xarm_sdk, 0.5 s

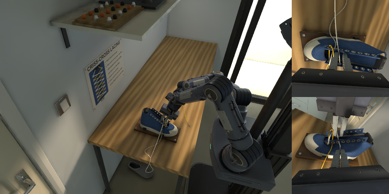R 487 -115 126, 35 82 -45, 83 -5 55, 3. L 489 -25 128, 36 -3 -93, 93 -7 36, 13. Base. Camera 363 818 1047, 21 -73 -65, -96 -28 0
right.set_servo_cartesian([487.4, -115.2, 126.2, 129.4, -44.7, 127.0])
right.set_gripper_position(22)
left.set_servo_cartesian([488.5, -24.7, 128.1, 159.1, 0.0, 85.5])
left.set_gripper_position(98)
base.move(0.0, 0.0, 0.0)

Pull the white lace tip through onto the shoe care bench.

right.set_servo_cartesian([488.9, -210.1, 197.1, 148.6, -35.6, 109.3])
right.set_gripper_position(26)
left.set_servo_cartesian([487.7, -22.5, 128.3, 159.2, 0.0, 85.5])
